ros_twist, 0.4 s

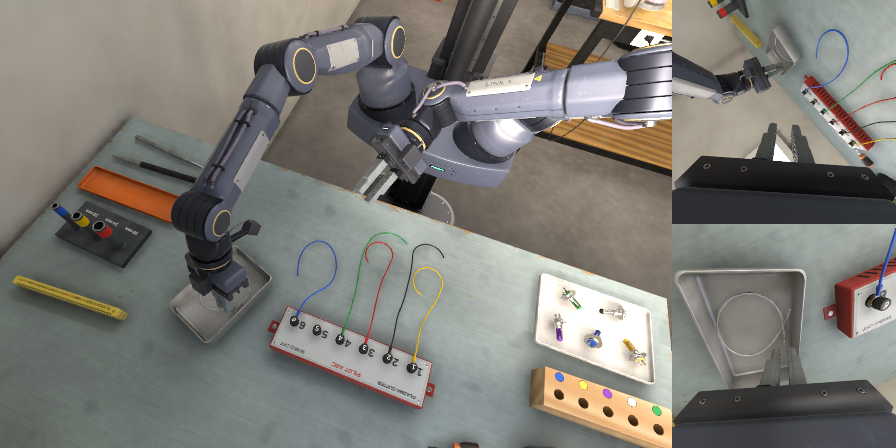R 748 -208 916, 29 16 -94, 16 97 21, 10. L 478 -43 1067, 91 -24 -33, -7 71 -70, 20. Camera 861 47 1623, -46 -17 -87, -44 89 6

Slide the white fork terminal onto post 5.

right_twist: {linear: {x: 0.017, y: 0.007, z: -0.050}, angular: {x: 0.00, y: 0.00, z: 0.00}}
right_gripper: {position: 0.010}
left_twist: {linear: {x: 0.000, y: 0.000, z: 0.000}, angular: {x: 0.00, y: 0.00, z: 0.00}}
left_gripper: {position: 0.020}
